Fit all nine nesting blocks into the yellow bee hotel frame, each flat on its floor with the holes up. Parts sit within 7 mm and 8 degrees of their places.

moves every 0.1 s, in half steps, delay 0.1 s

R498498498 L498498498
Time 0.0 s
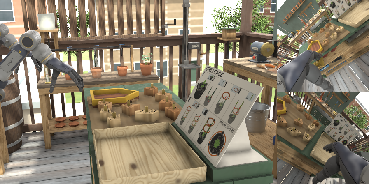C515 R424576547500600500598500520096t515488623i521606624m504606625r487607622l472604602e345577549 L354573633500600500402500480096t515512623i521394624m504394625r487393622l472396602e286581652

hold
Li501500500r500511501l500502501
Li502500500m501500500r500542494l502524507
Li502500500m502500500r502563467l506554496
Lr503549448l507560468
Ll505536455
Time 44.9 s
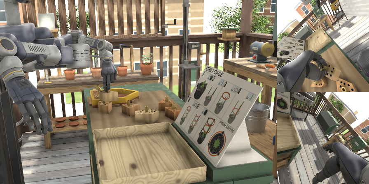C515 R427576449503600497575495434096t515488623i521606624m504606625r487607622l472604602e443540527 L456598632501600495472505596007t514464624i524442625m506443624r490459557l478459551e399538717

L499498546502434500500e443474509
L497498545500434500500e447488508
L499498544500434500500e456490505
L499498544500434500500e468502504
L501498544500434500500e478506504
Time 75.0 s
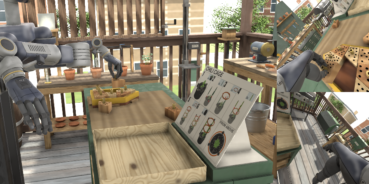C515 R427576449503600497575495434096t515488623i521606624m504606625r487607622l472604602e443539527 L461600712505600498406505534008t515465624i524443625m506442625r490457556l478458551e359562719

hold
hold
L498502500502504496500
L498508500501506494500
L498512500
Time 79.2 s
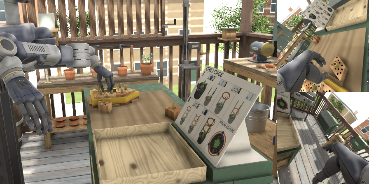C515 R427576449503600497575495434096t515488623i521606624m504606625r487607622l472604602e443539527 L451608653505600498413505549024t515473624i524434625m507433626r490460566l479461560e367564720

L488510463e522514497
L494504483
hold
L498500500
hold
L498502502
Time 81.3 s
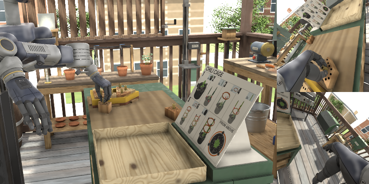C515 R427576449503600497575495434096t515488623i521606624m504606625r487607622l472604602e443539527 L449619646505600498414505550009t515467624i524442625m506442625r490460565l479461559e370573718

L498476500t500493498i499503499m500503499r500500497l500500497
L498456500r500500497
L498438502m499504498r500500497l501499498
L500426514498498500500t500492498i499504499m500505498r500500497l501499498
L500422532498496500500t500491498i499505499m500505498l500499498e487448512
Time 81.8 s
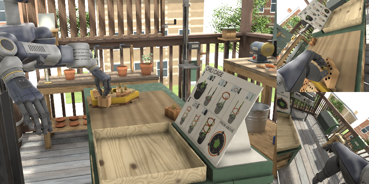C515 R427576449503600497575495434096t515488623i521606624m504606625r487607622l472604602e443539527 L449610647505600498414505550009t515466624i523442625m506442625r490460560l479461555e371568719

L499428559500492500500t501490497r500499498l500499498
L501442582500488500500m500505498
L502466606500484500500r500499499l500499499
L504490620500482502500t500490497m499506497r499499499e432504490
L504500626500482502500e448506486
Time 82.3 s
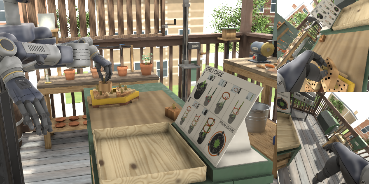C515 R427576449503600497575495434096t515488623i521606624m504606625r487607622l472604602e443539527 L450594669505600498409505540008t515465624i523442625m507442625r490459557l479459552e360559720

L504504624500482500500e460520484
L504516608500484498500r500499499l500499499e482562480
L502530588502486500500e501588476
L501528562502490502500e506572479
L500520536e507540487
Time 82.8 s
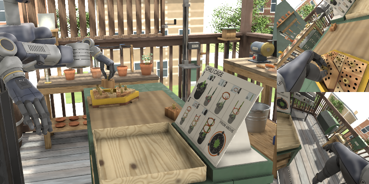C515 R427576449503600497575495434096t515488623i521606624m504606625r487607622l472604602e443539527 L451598698505600498404505526008t515465624i523442625m506443625r490458556l478458551e351572714

L498510514502498500500
L498500502
hold
hold
L498502498498506498500e504514496
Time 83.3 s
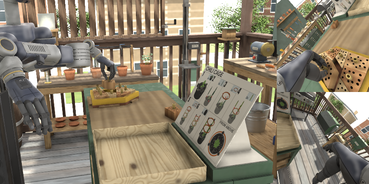C515 R427576449503600497575495434096t515488623i521606624m504606625r487607622l472604602e443539527 L451600701505600499403505525008t515465624i523442625m506443625r490458556l478458551e351577712

L498508498498510496500e505528489
L498510498498508496500e505524489
L498514498e501520490
L498524496e506530485
L499534494t499491497i499505498r500499500e509542477
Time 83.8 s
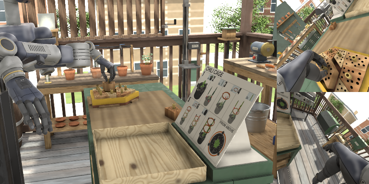C515 R427576449503600497575495434096t515488623i521606624m504606625r487607622l472604602e443539527 L451604701507600497405508530008t515465624i523442625m506443625r490458556l478458551e352582710

L501534490e509540477
L502528486e506530481
L502522482e504522485
L504518481
L502514486
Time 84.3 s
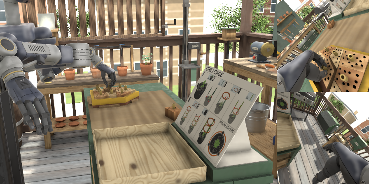C515 R427576449503600497575495434096t515488623i521606624m504606625r487607622l472604602e443539527 L452612698507600497405507530008t514466624i523443625m506443625r490457556l478458551e354592704

L501510492
L498506496
L498504498e505512491
hold
hold
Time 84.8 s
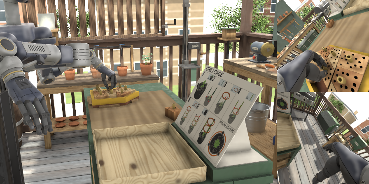C515 R427576449503600497575495434096t515488623i521606624m504606625r487607622l472604602e443539527 L453615696507600497405507530008t514466624i523443625m505443625r490457556l478458551e354594702

hold
Lt500495499i500502499m500503499
Lt501500500i500501500m500501500e507510493
Lt500501500i500498500m500498500e511518489
L498496500t500502500i500497500m500497500e511516491
L498490500t499503500i500496500m500496500e512510497
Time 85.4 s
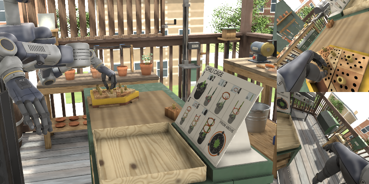C515 R427576449503600497575495434096t515488623i521606624m504606625r487607622l472604602e443539527 L453615696507600497405507530010t514467624i524442625m505442625r490457556l478458551e355597701

L498482500t500505500i500494500m500494500r500501502l500501501e514506498
L498470498i500495500r500500504l501503503e518504502
L500460496t501502500i500496500m501496500r500501504l500501503e527502505
L509462489500498500500t501501500l501502504e537504506
L522468479r500503504l501501505e547506503
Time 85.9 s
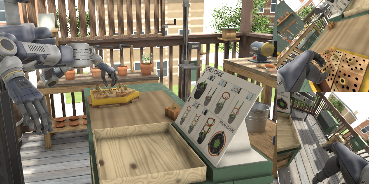C515 R427576449503600497575495434096t515488623i521606624m504606625r487607622l472604602e443539527 L453609696507600497405508530023t514472624i524435625m506435625r490458560l478460553e360599700

L540482461500496500500r500502504e558508499
L558494445500494502500l500500503
L575500431500492500500r500500502
L583500420500492500500r500500502l500500501
L587498416500492500500
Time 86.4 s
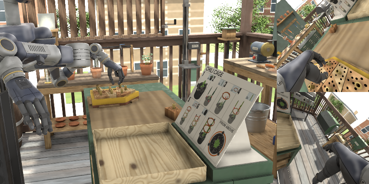C515 R427576449503600497575495434096t515488623i521606624m504606625r487607622l472604602e443539527 L466604684506600497404507525024t515473624i524434625m506434625r490460565l479461559e376599702

L589498415502492500500
L589498415502492498500e598470491
L589498417500492498500e599468483
L587500418500492500500e599468470
L589500417500490500500e598466459
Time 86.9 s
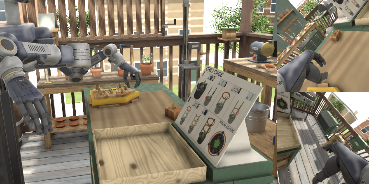C515 R427576449503600497575495434096t515488623i521606624m504606625r487607622l472604602e443539527 L491604661505600498402506518024t515473624i524434625m506434625r490460566l479461559e403592700

L589498417502490498500e595464449
L589498417502492498500e590464441
L589498417500492498500e585460432
L589498419500490498500e580456422
L589504419500490498500
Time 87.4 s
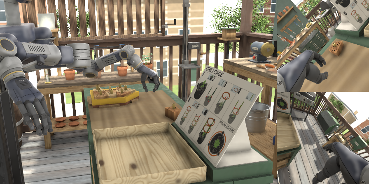C515 R427577449503600497575495434096t515488623i521606624m504606625r487607622l472604602e443539527 L516605637505600499401505510024t515473624i524434625m506434625r490460566l479461559e428582686

L587512419500492498500
L577518431500494498500
L562520445502494498500
L544516465
L526510481500496498500
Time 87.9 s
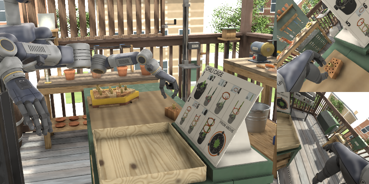C515 R427577449503600497575495434096t515488623i521606624m504606625r487607622l472604602e443539527 L538608617504600500400504503024t515473624i524434625m506434625r490460566l479461559e444571660

L512504497
L502500502
hold
hold
hold
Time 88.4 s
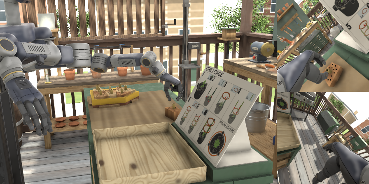C515 R427577449503600497575495434096t515488623i521606624m504606625r487607622l472604602e443539527 L542610614505600500400505502024t515473624i524434625m506434625r490460566l479461559e445569654

hold
L496500504
L497500506
L497500506
hold
hold
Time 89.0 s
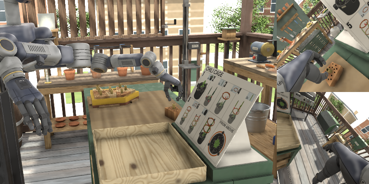C515 R427577449503600497575495434096t515488623i521606624m504606625r487607622l472604602e443539527 L542610614505600500400505502024t515473624i524434625m506434625r490460566l479461559e445569655

hold
L496510500
L496522500
L496532500
L498532500t500496500i500503500m500504500
L498528502t500495500i500504500m500505500
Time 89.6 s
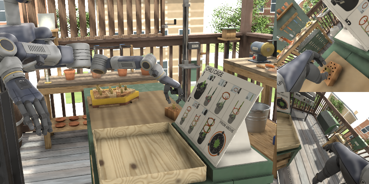C515 R427577449503600497575495434096t515488623i521606624m504606625r487607622l472604602e443539527 L542614614505600500400505502024t515473624i524434625m506434625r490460566l479461559e445571654

L498516502i500504500m500505500
L496506502t500496500i500504500m500505500
Lt500496500i500504500m500505500
Lt500496500i500504500m500505500
Lt500501500i500505500m500500499
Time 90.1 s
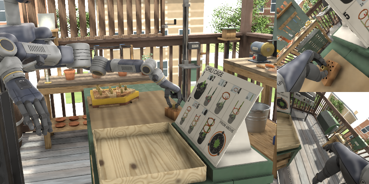C515 R427577449503600497575495434096t515488623i521606624m504606625r487607622l472604602e443539527 L542619614505600500400505502011t515467624i524440625m506441626r490460566l479461559e444573654

Lt500496499i500501500m500502499
Lt501491497i499502499m500504498r500499498l500499498
Lr500500497l501500497
L498496500t501491498i499503499m499505499r500500497l501500497
L498488500r500500497l501499498
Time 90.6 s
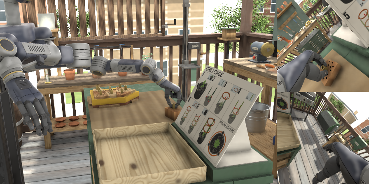C515 R427577449503600497575495434096t515488623i521606624m504606625r487607622l472604602e443539527 L542619614505600500400505502009t515466624i524441625m507442625r490460565l479461558e444573654

L494476503500502500500r500500497l500500498
L485454514500506500500i499504499m500504498r500500497l500500498e501486526
L475434525500512500500e497486547
L459424545500522500500t500491497i499505498m500505497r500499497l500499498e488496570
L443422561498532500500t500490497l500499498e476506585
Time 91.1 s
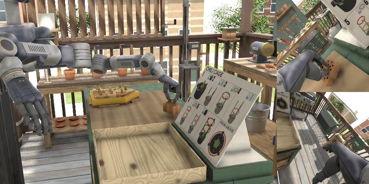C515 R427577448503600497575495434096t515488623i521606624m504606625r487607622l472604602e443539527 L540610617505600500400505506009t516465625i523441626m506442626r490460560l479460554e444571660

L427430579498540500500t500489496i499506498m500506497l500499498e463510597
L418442588500546502500m500505498r499499498
L414466592500550502500l500499499
L412488591500550502500t499489496r500499499l500499499
L412498591498550502500
